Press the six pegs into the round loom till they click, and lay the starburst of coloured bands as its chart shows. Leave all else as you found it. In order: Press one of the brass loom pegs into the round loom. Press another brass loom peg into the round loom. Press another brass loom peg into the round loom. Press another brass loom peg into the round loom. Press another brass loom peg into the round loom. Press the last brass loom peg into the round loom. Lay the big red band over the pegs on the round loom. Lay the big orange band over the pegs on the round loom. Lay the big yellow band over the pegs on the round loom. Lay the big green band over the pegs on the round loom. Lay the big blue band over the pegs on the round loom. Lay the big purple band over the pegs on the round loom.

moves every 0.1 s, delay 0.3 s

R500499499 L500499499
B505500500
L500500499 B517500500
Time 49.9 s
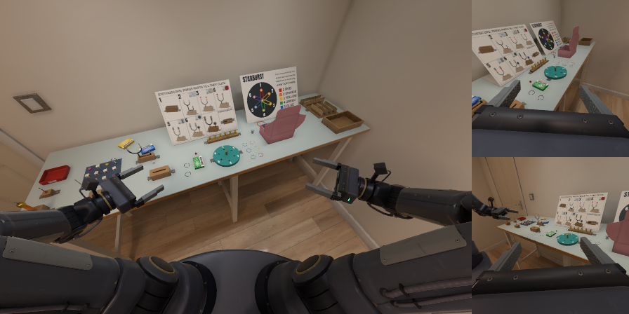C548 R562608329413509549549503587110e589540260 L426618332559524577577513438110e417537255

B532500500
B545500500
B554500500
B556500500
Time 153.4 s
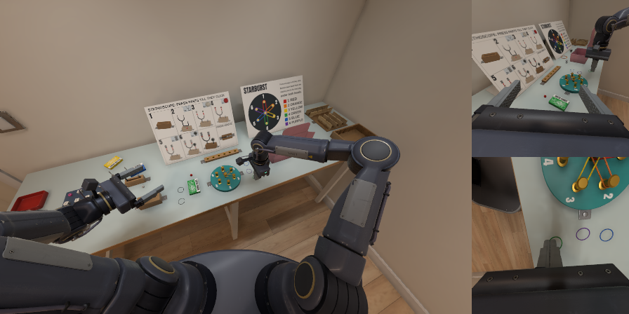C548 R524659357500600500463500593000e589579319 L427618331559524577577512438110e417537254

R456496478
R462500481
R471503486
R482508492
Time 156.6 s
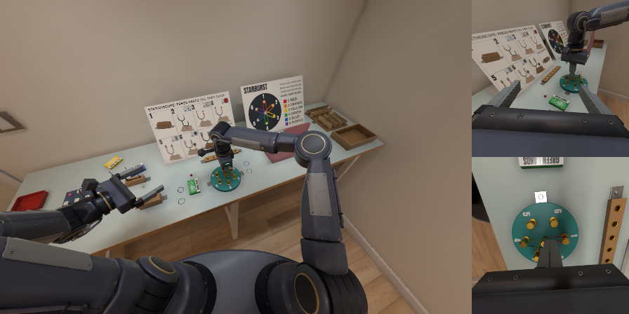C548 R487656366500600499463501593000e556585331 L427618331559524577577512438110e418537254

R500509501
hold
R500502501
hold
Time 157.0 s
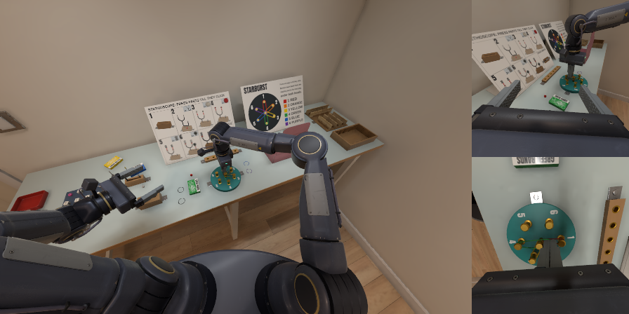C548 R486658367500600499463501593000e555587332 L427618331559524577577512438110e418537254

hold
R501499501
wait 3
R500499500501498500500
R498499500501491500500
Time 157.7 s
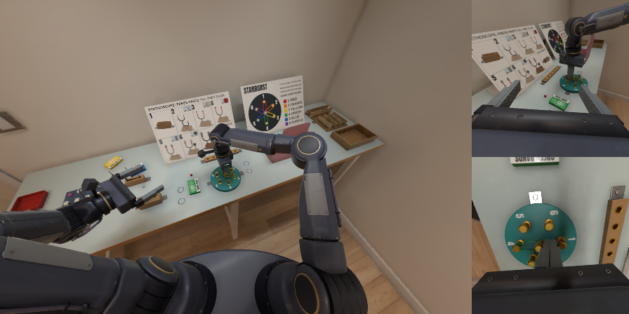C548 R486660367500600499463501593000e555587332 L427618331559524577577512438110e418537254

R496499499501482501500
R495499497501467501500
R495499495501453501500
R495499494501448501500
R496499493501448501500
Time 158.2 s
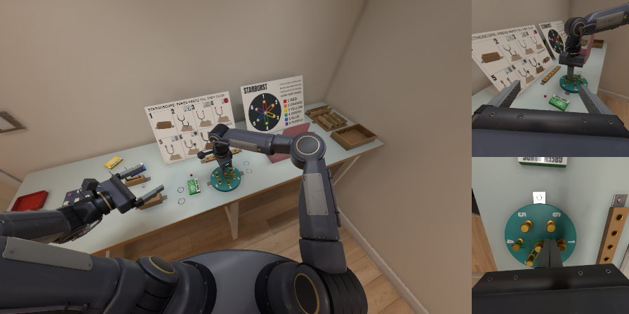C548 R485660367500600499451501587000e554588333 L427618331559524577577512438110e418537254

R497499491501452500500
R498499491501456500500
R499499491500454501500e505508502
R501499491500450501500e507508502
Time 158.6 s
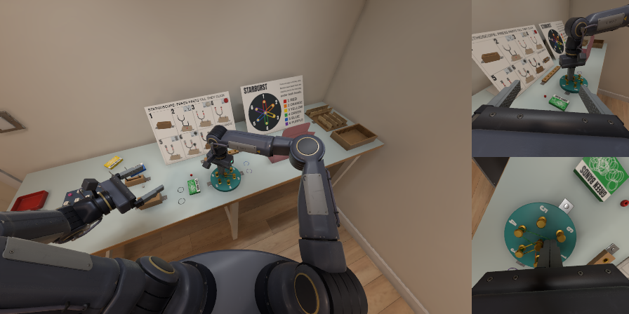C548 R483660364500600499406500535000e554590333 L427618331559524577577512438110e418537254

R503499491500454501500e508505501
R503499491501464501500e507504501
R503499491500478501500
R504499491
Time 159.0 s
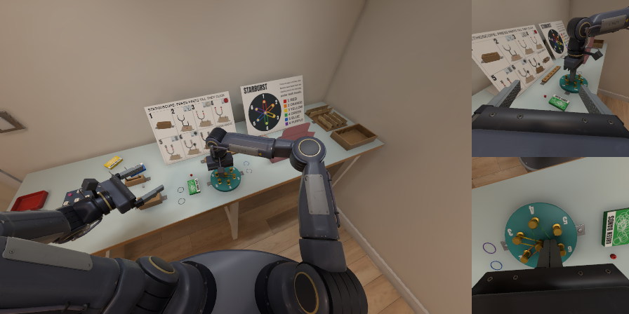C548 R484660361501600500406500467000e556593334 L427618331559524577577512438110e418537254

R505499492500502501500
R505499492500510501500
R506499495500516500500
R506499497500519500500
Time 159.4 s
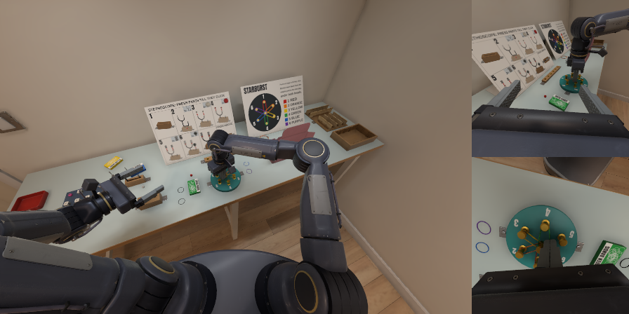C548 R486660358500600500422500437000e559594334 L427618331559524577577512438110e418537254

R504499498500515500500
R503499498499510500508
hold
hold
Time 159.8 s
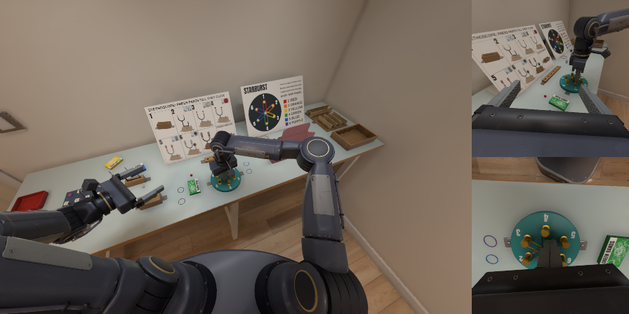C548 R488660357500600501411501454000e562592333 L427618331559524577577512438110e418537254

hold
hold
R501496499
R501492499
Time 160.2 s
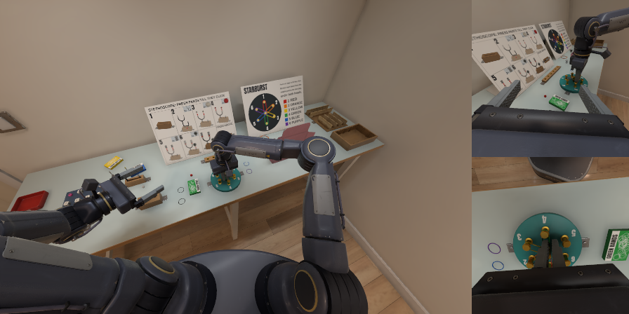C548 R488660357500600500407500462006e562592333 L427618331559524577577512438110e418537254

R501488499
R501487499
R500488499
R500489499
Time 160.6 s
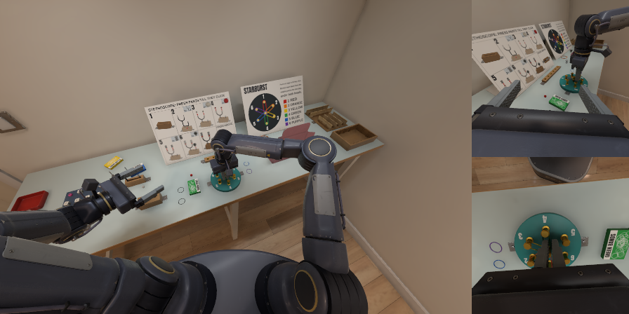C548 R488658357500600500407500462006e562591333 L427618331559524577577512438110e418537254

hold
hold
R501499499
hold
